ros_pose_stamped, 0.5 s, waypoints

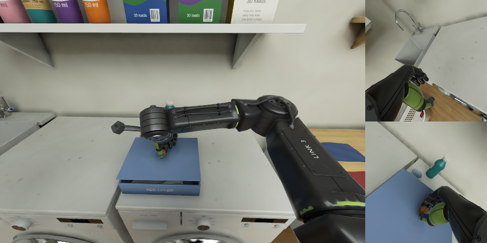R 484 -69 959, -1 -1 -100, 94 -33 -1, 15, tips 16 31 126, 22 63 127, 4 59 126, -12 75 121, -28 76 109. L 451 393 1053, -1 0 -100, -80 -61 1, 45, tips 15 -17 124, 21 -76 125, 4 -77 125, -13 -77 122, -28 -79 109. Base. Camera 107 -25 1340, 79 -26 -55, -31 -95 0
right_pose: {position: {x: 0.4836, y: -0.0691, z: 0.9587}, orientation: {x: -0.817, y: -0.577, z: 0.006, w: 0.001}}
right_gripper: {position: 0.0152}
right_thumb: {thumb_x: 0.0162, thumb_y: 0.0307, thumb_z: 0.1260}
right_index: {index_x: 0.0216, index_y: 0.0628, index_z: 0.1273}
right_middle: {middle_x: 0.0045, middle_y: 0.0591, middle_z: 0.1260}
right_ring: {ring_x: -0.0121, ring_y: 0.0746, ring_z: 0.1214}
right_little: {little_x: -0.0275, little_y: 0.0764, little_z: 0.1087}
left_pose: {position: {x: 0.4506, y: 0.3930, z: 1.0532}, orientation: {x: 0.896, y: -0.444, z: -0.005, w: 0.003}}
left_gripper: {position: 0.0445}
left_thumb: {thumb_x: 0.0154, thumb_y: -0.0170, thumb_z: 0.1239}
left_index: {index_x: 0.0209, index_y: -0.0765, index_z: 0.1252}
left_middle: {middle_x: 0.0038, middle_y: -0.0766, middle_z: 0.1254}
left_ring: {ring_x: -0.0126, ring_y: -0.0773, ring_z: 0.1219}
left_little: {little_x: -0.0275, little_y: -0.0791, little_z: 0.1093}
base: {forward: 0.0000, left: 0.0000, turn_left: 0.000}

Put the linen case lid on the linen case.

right_pose: {position: {x: 0.4836, y: -0.0691, z: 0.9467}, orientation: {x: -0.817, y: -0.577, z: 0.006, w: 0.000}}
right_gripper: {position: 0.0001}
right_thumb: {thumb_x: 0.0154, thumb_y: 0.0467, thumb_z: 0.1215}
right_index: {index_x: 0.0207, index_y: 0.0540, index_z: 0.1249}
right_middle: {middle_x: 0.0050, middle_y: 0.0478, middle_z: 0.1204}
right_ring: {ring_x: -0.0121, ring_y: 0.0745, ring_z: 0.1213}
left_pose: {position: {x: 0.4497, y: 0.3929, z: 1.0527}, orientation: {x: 0.896, y: -0.444, z: -0.005, w: 0.003}}
left_thumb: {thumb_x: 0.0155, thumb_y: -0.0171, thumb_z: 0.1239}
left_index: {index_x: 0.0208, index_y: -0.0764, index_z: 0.1251}
left_middle: {middle_x: 0.0038, middle_y: -0.0767, middle_z: 0.1254}
left_little: {little_x: -0.0275, little_y: -0.0793, little_z: 0.1093}
base: {forward: 0.0000, left: -0.0005, turn_left: 0.000}
